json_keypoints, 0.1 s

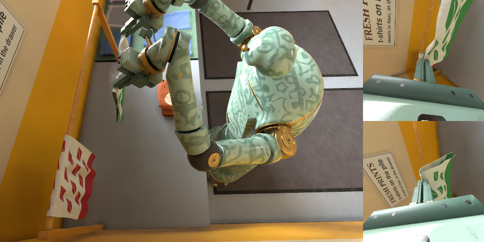R 573 -94 1404, 76 0 -65, -65 0 -76, 3. L 576 109 1406, 76 -1 -65, -65 0 -76, 2. Base. Camera 407 454 1896, -1 -41 -91, -100 4 -1
{"right": {"points": [481.6, -94.7, 1481.9, 580.5, -94.4, 1413.0, 565.8, -94.5, 1395.7]}, "left": {"points": [484.3, 109.6, 1483.4, 568.8, 108.9, 1397.4, 583.2, 109.0, 1414.5]}, "base": [0.0, 0.0, 0.000]}

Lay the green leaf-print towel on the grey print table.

{"right": {"points": [479.1, -95.2, 1482.3, 577.4, -95.1, 1412.7, 564.5, -95.2, 1397.4]}, "left": {"points": [482.0, 109.1, 1483.9, 567.2, 108.4, 1398.9, 580.4, 108.5, 1414.6]}, "base": [-49.2, -9.4, 0.013]}
